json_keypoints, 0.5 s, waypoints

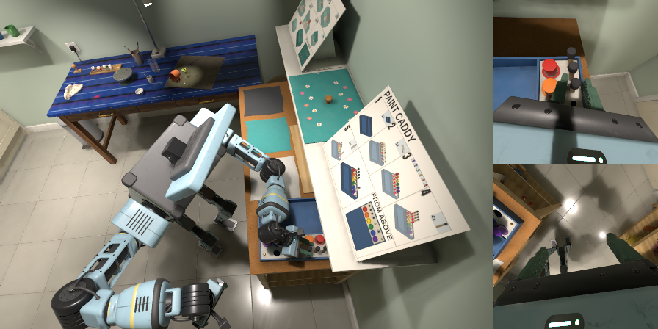R 469 -334 233, 0 0 -100, 0 -100 0, 110. L 676 5 91, 73 22 -65, 25 -97 -4, 29. Base. Camera 672 -261 1127, -35 41 -84, 87 48 -12
{"right": {"points": [469.0, -333.9, 353.4, 469.1, -268.9, 233.4, 469.0, -398.9, 233.4]}, "left": {"points": [588.4, -20.7, 168.8, 682.1, -18.1, 90.0, 669.7, 29.0, 91.9]}, "base": [0.0, 0.0, 0.000]}

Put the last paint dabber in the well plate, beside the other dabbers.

{"left": {"points": [581.8, -22.6, 173.8, 676.5, -20.2, 96.3, 664.0, 26.9, 97.7]}, "base": [0.0, 0.1, 0.000]}
